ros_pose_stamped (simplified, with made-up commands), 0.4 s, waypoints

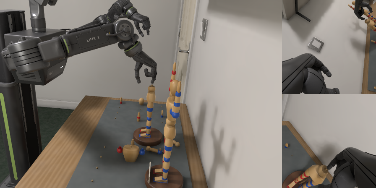R 599 -252 260, 0 0 -100, 96 27 0, 23, tips 13 15 104, 12 64 105, 6 37 62, -8 34 54, -18 33 50. L 542 167 371, 42 1 -91, -72 61 -33, 17, tips 13 -19 104, 12 -60 105, 6 -37 62, -8 -33 55, -18 -33 50. Base. Camera 671 -1070 538, -10 92 -38, 99 13 6
right_pose: {position: {x: 0.5995, y: -0.2522, z: 0.2597}, orientation: {x: 0.602, y: 0.798, z: -0.002, w: 0.001}}
right_gripper: {position: 0.0234}
right_thumb: {thumb_x: 0.0127, thumb_y: 0.0146, thumb_z: 0.1042}
right_index: {index_x: 0.0125, index_y: 0.0642, index_z: 0.1054}
right_middle: {middle_x: 0.0056, middle_y: 0.0368, middle_z: 0.0623}
right_ring: {ring_x: -0.0084, ring_y: 0.0337, ring_z: 0.0543}
right_little: {little_x: -0.0180, little_y: 0.0327, little_z: 0.0498}
left_pose: {position: {x: 0.5417, y: 0.1669, z: 0.3711}, orientation: {x: -0.431, y: 0.876, z: -0.092, w: 0.195}}
left_gripper: {position: 0.0167}
left_thumb: {thumb_x: 0.0126, thumb_y: -0.0191, thumb_z: 0.1042}
left_index: {index_x: 0.0122, index_y: -0.0600, index_z: 0.1054}
left_middle: {middle_x: 0.0056, middle_y: -0.0368, middle_z: 0.0624}
left_ring: {ring_x: -0.0082, ring_y: -0.0334, ring_z: 0.0550}
left_little: {little_x: -0.0180, little_y: -0.0327, little_z: 0.0495}
base: {forward: 0.0000, left: 0.0000, turn_left: 0.000}

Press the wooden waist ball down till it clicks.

right_pose: {position: {x: 0.6000, y: -0.2526, z: 0.2539}, orientation: {x: 0.602, y: 0.798, z: -0.001, w: 0.000}}
right_gripper: {position: 0.0237}
right_thumb: {thumb_x: 0.0129, thumb_y: 0.0150, thumb_z: 0.1042}
right_index: {index_x: 0.0125, index_y: 0.0644, index_z: 0.1054}
right_middle: {middle_x: 0.0052, middle_y: 0.0369, middle_z: 0.0619}
right_ring: {ring_x: -0.0084, ring_y: 0.0337, ring_z: 0.0556}
right_little: {little_x: -0.0177, little_y: 0.0328, little_z: 0.0494}
left_pose: {position: {x: 0.5417, y: 0.1668, z: 0.3712}, orientation: {x: -0.431, y: 0.876, z: -0.093, w: 0.195}}
left_gripper: {position: 0.0170}
left_thumb: {thumb_x: 0.0128, thumb_y: -0.0197, thumb_z: 0.1042}
left_index: {index_x: 0.0122, index_y: -0.0598, index_z: 0.1054}
left_middle: {middle_x: 0.0055, middle_y: -0.0368, middle_z: 0.0625}
left_little: {little_x: -0.0178, little_y: -0.0326, little_z: 0.0492}
base: {forward: 0.0000, left: 0.0001, turn_left: 0.000}
